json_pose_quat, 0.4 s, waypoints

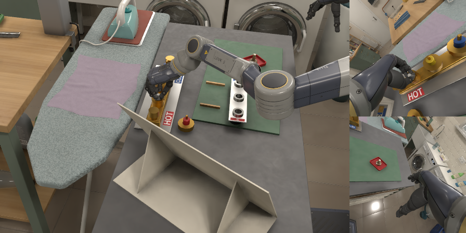R 467 -159 200, 0 0 -100, 100 0 0, 96, tips 15 -12 123, 21 106 124, 4 106 125, -13 107 122, -28 104 102. L 646 471 79, 4 4 -100, -78 -62 -6, 3, tips 15 -38 124, 24 -57 125, 6 -53 125, -10 -43 56, -22 -42 51. Base. Camera -121 1122 893, 54 -51 -67, -67 -74 3
{"right": {"position": [0.467, -0.159, 0.200], "rotation": [0.000, -0.707, -0.707, 0.001], "gripper": 0.096, "thumb": [0.015, -0.012, 0.123], "index": [0.021, 0.106, 0.124], "middle": [0.004, 0.106, 0.125], "ring": [-0.013, 0.107, 0.122], "little": [-0.028, 0.104, 0.102]}, "left": {"position": [0.646, 0.471, 0.079], "rotation": [0.027, -0.900, 0.436, -0.008], "gripper": 0.003, "thumb": [0.015, -0.038, 0.124], "index": [0.024, -0.057, 0.125], "middle": [0.006, -0.053, 0.125], "ring": [-0.010, -0.043, 0.056], "little": [-0.022, -0.042, 0.051]}, "base": [0.000, 0.000, 0.000]}

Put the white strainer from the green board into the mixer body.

{"left": {"position": [0.646, 0.471, 0.078], "gripper": 0.010, "thumb": [0.015, -0.034, 0.124], "index": [0.024, -0.061, 0.125], "middle": [0.006, -0.057, 0.125], "ring": [-0.010, -0.042, 0.056], "little": [-0.021, -0.042, 0.051]}}
